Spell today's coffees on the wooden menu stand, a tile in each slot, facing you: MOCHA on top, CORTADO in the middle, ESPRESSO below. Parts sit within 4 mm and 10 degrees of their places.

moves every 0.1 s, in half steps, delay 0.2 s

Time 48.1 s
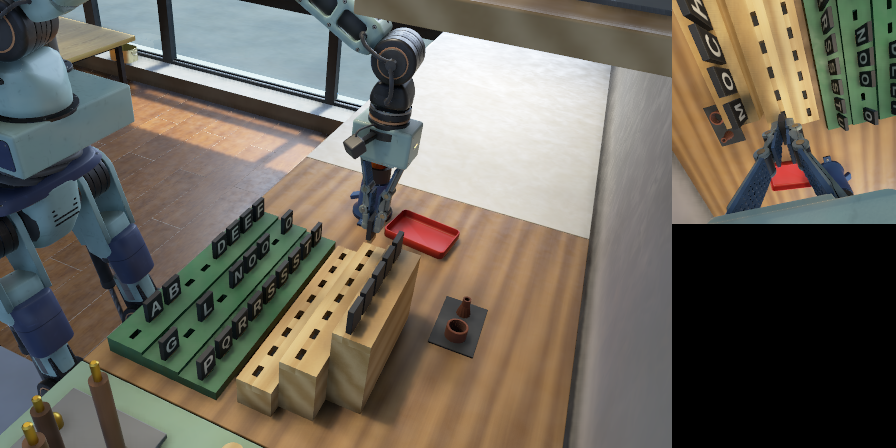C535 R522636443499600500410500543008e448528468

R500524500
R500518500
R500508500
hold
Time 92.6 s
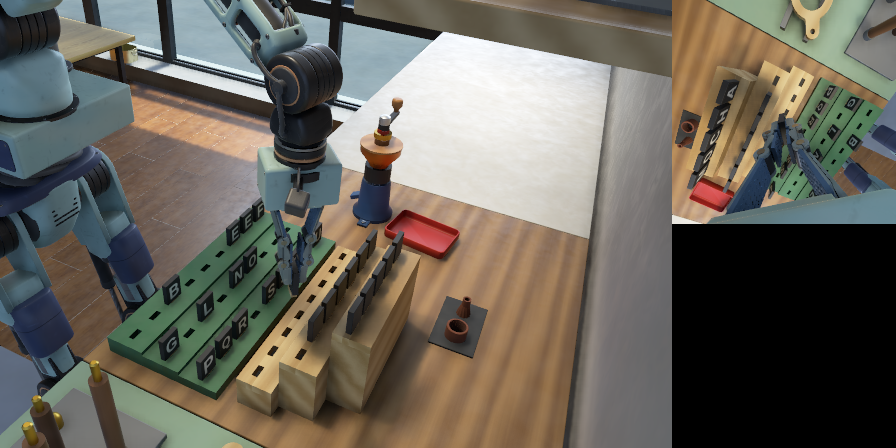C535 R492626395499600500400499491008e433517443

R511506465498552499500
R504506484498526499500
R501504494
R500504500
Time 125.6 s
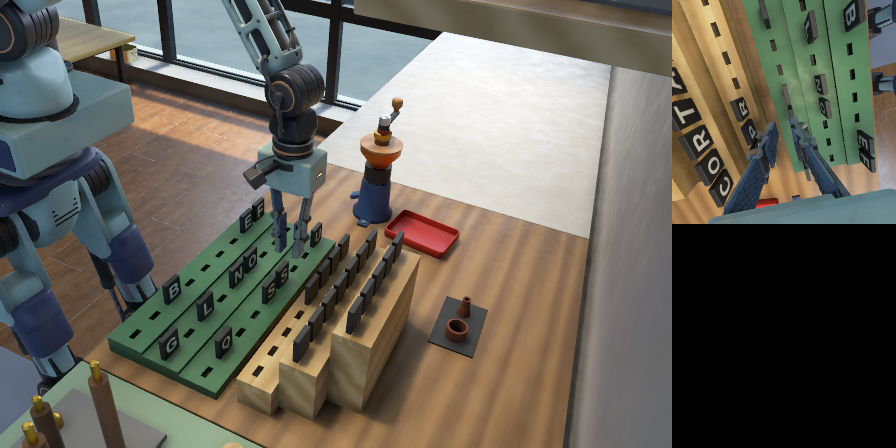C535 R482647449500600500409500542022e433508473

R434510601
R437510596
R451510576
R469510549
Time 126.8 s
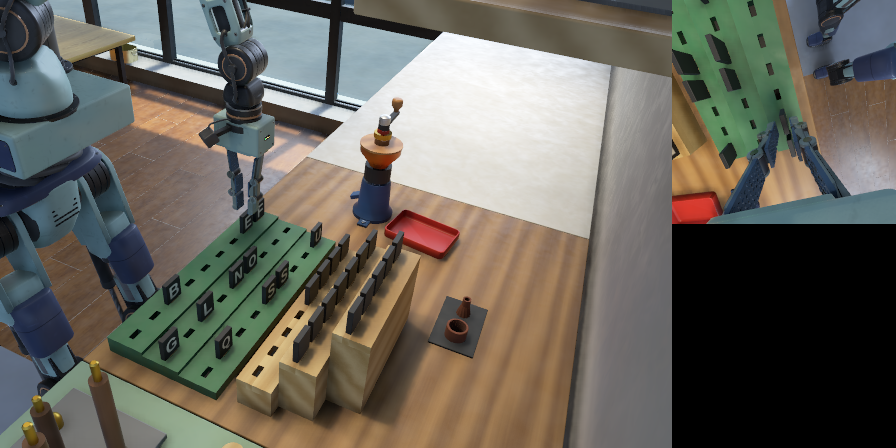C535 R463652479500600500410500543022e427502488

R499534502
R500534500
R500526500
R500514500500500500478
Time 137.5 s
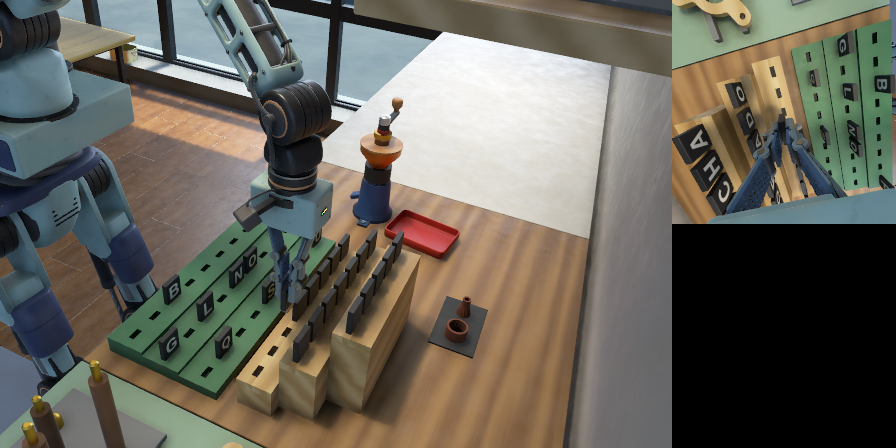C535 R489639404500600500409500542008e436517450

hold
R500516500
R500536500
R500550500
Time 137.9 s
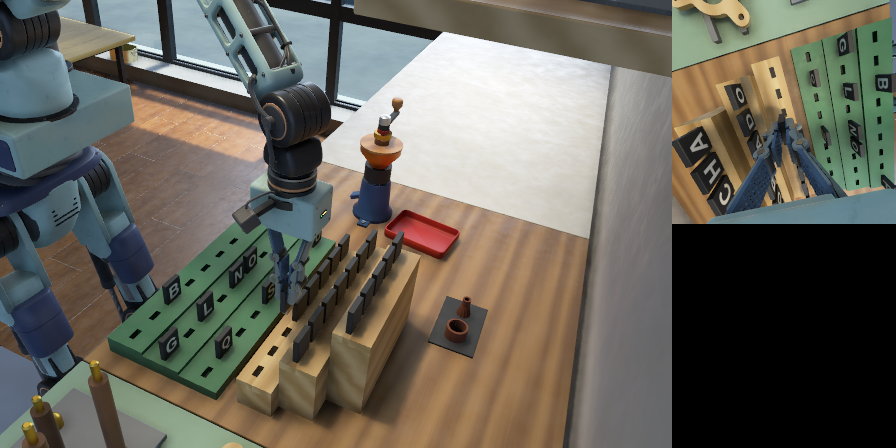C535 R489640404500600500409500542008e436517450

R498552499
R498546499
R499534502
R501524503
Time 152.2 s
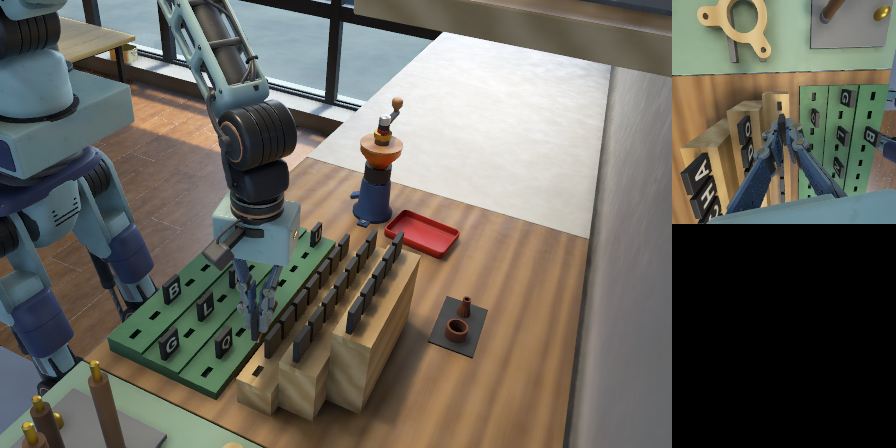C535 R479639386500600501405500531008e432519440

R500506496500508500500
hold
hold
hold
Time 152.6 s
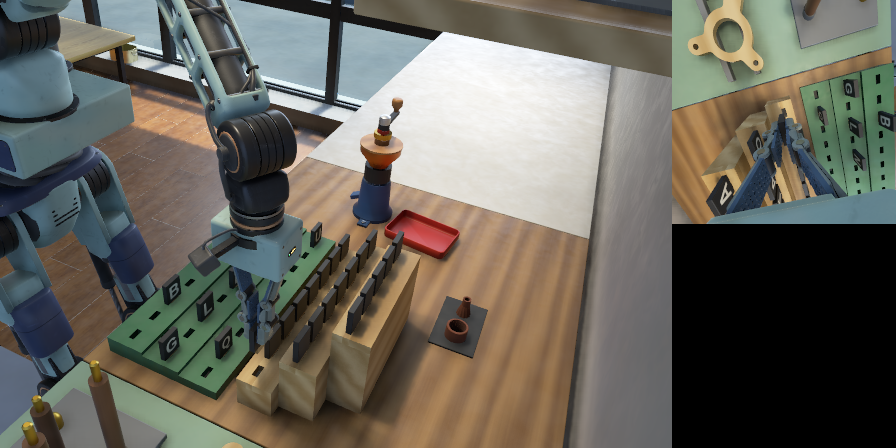C535 R479640384500600500409500542008e433520440

R500516500
R500534500
R500550500
R498552499
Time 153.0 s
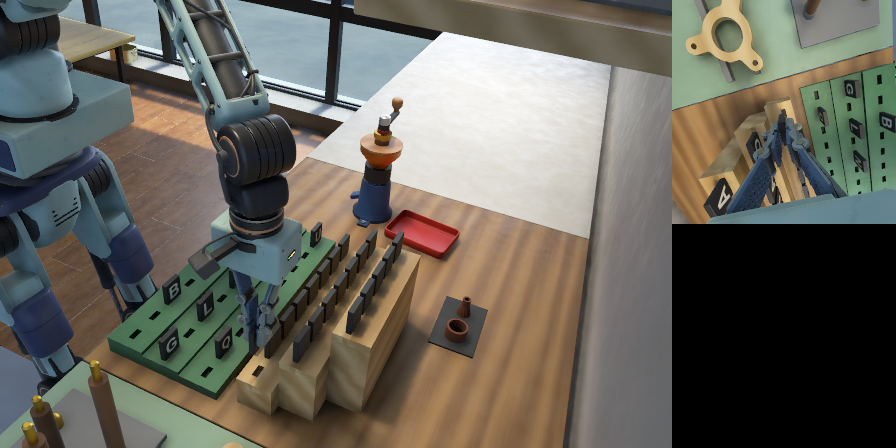C535 R479645384500600501409500542008e434522439

R498546499498500499500
R500534500
R499522502
R500518500
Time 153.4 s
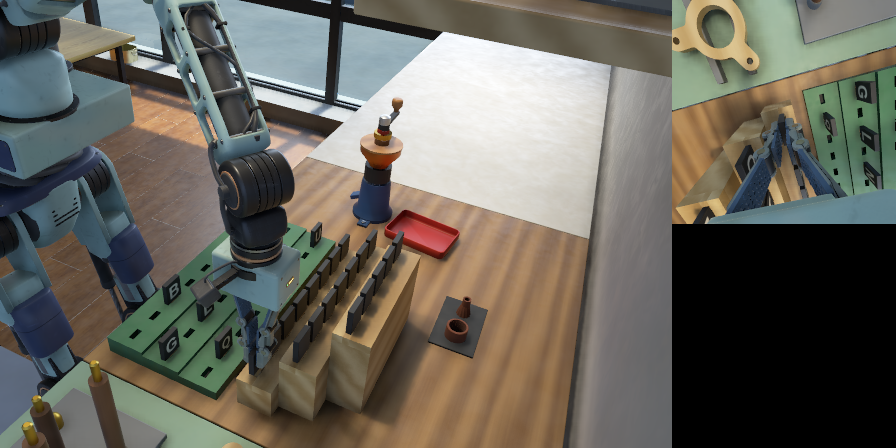C535 R479653384500600500409500542008e436527437

hold
R500506500
hold
hold
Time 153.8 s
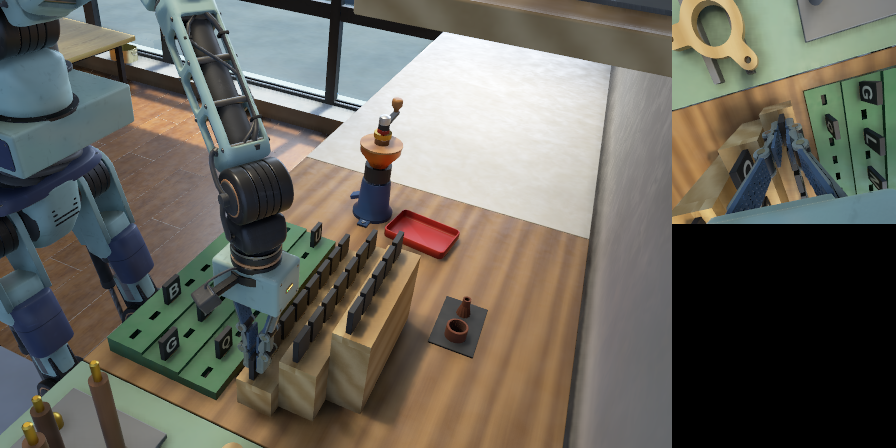C535 R479655384500600499409500542008e437528437

R500506500502500501514
hold
hold
hold
R500496500
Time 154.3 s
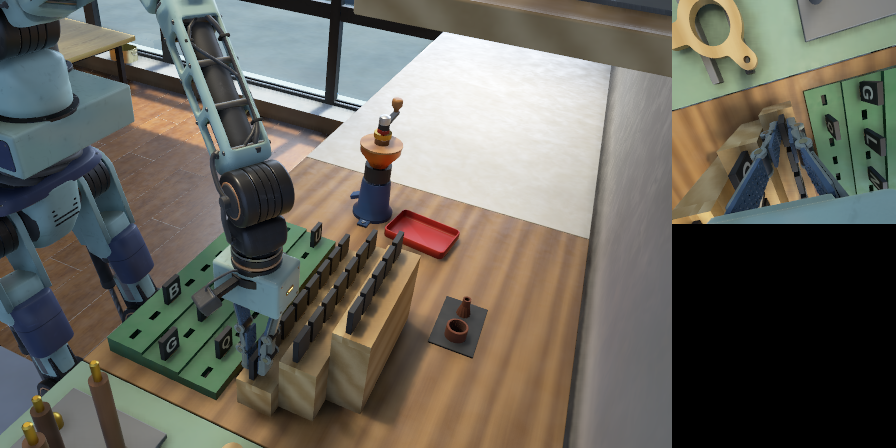C535 R479656384500600500409500542022e437529436

R500490500
R500478500
R500466500
R499458506
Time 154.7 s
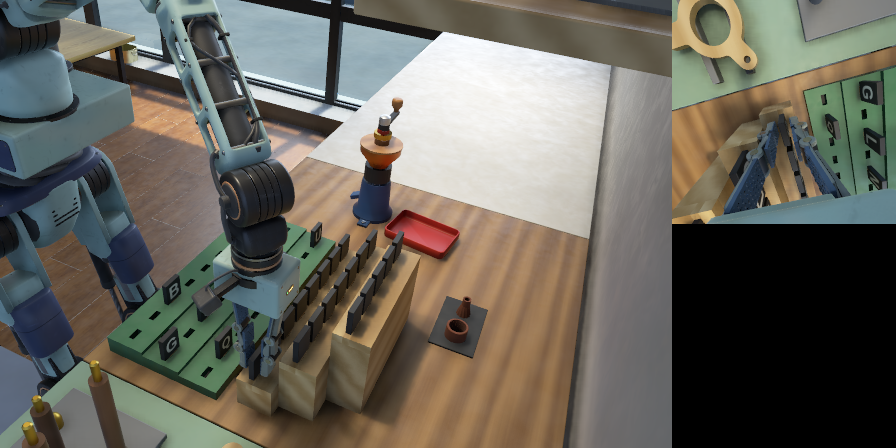C535 R479654384500600500409500542022e437528437

R496456521
R494454544
R492454570
R488454592e474436556
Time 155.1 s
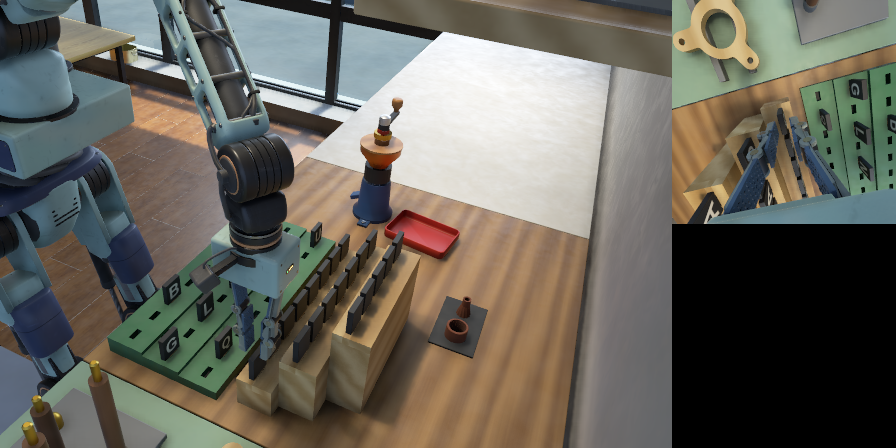C535 R479644389500600500409500542022e434520442

R484454604
R484454608
R486454609
R484454608
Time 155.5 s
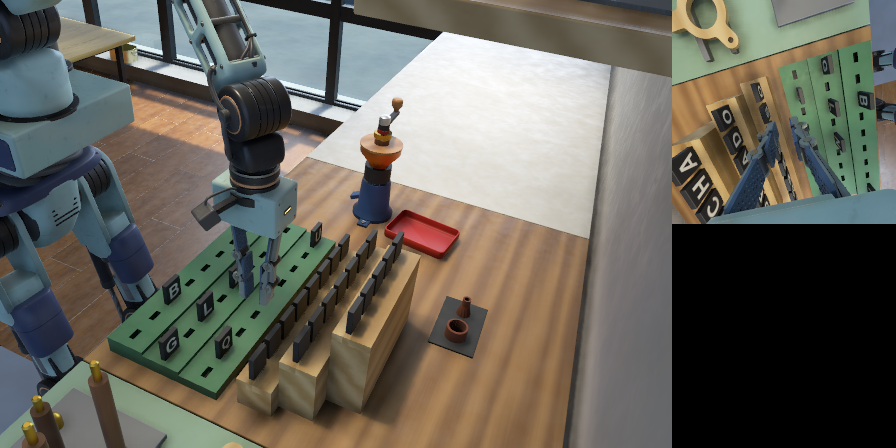C535 R476633410501600500409501542022e427506456

R484454608
R486456605
R487458598
R490464580
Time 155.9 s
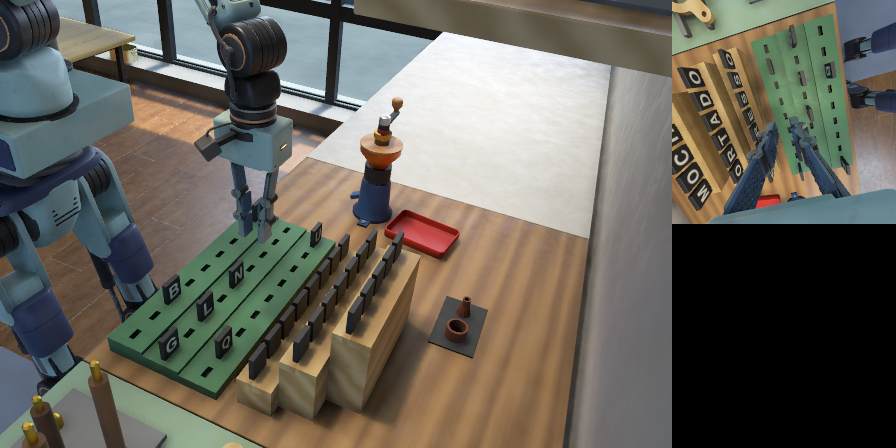C535 R473625431501600500409501542022e417495469

R492476552
R497486528
R499496511
hold
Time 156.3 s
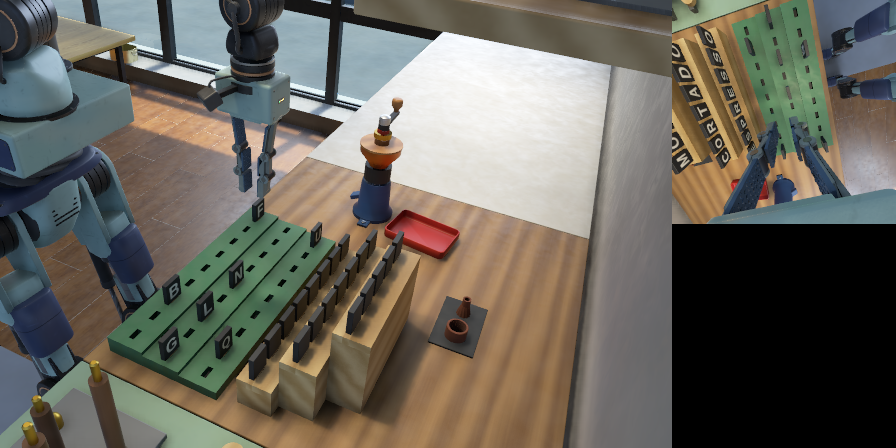C535 R471618446500600500409500542022e411491475

hold
hold
hold
hold
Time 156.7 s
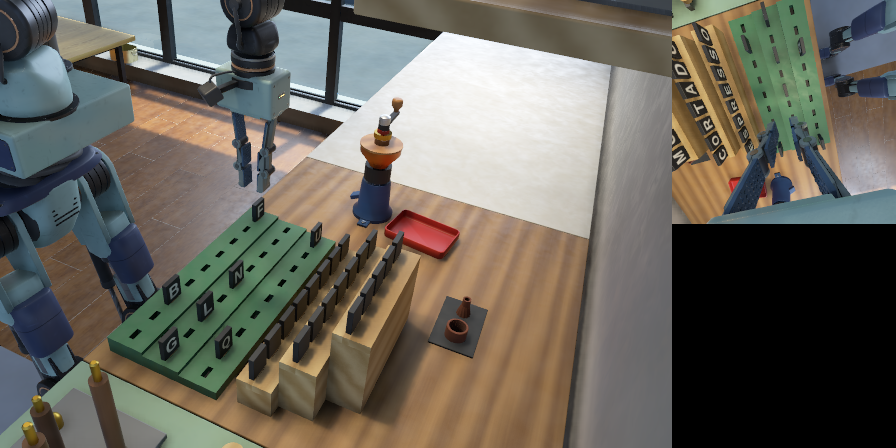C535 R471618447500600500409500542022e411491475

hold
hold
hold
hold
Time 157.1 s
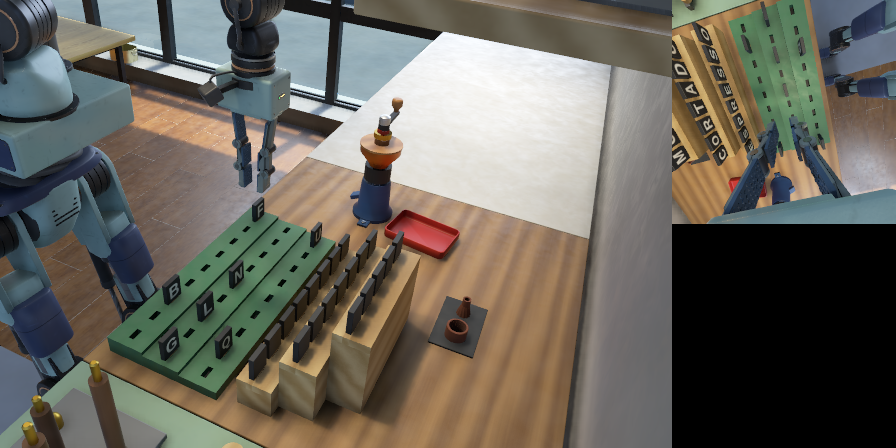C535 R471618447500600500409500542022e411491475

hold
hold
hold
hold
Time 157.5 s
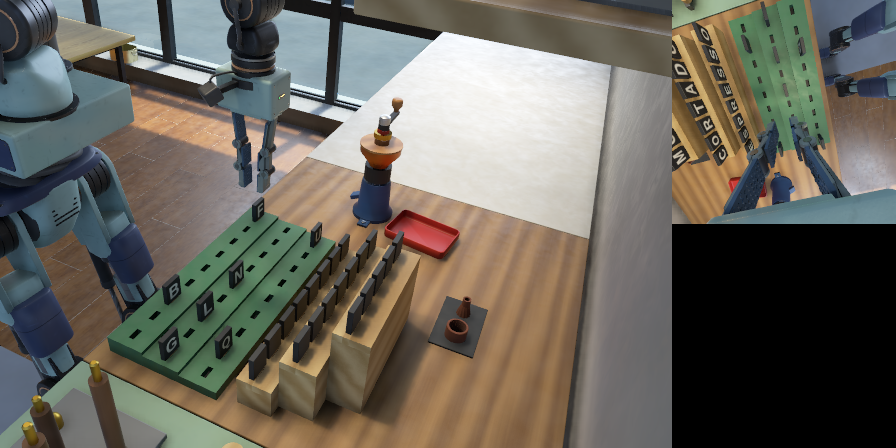C535 R471618447500600500409500542022e411491475

done
